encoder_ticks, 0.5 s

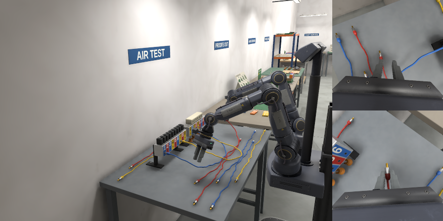R joints -43 30 -32 93 -31 56 74, 525 -188 135, 29 -31 -90, -72 -69 1, 13. L joints -6 16 -33 93 -32 47 53, 465 487 121, 20 37 -91, 88 -48 0, 24. Torso joints 479. Base. Camera -42 1629 746, 50 -82 -27, -86 -51 -4
1560,2388,1678,3107,1692,2690,2896,13,1980,2234,1678,3109,1681,2585,2648,24,479,0,0,2048

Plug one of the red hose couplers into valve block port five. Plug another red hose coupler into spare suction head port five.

1605,2433,1781,3019,1721,2656,2688,0,1998,2285,1647,3117,1684,2545,2736,24,479,0,0,2048
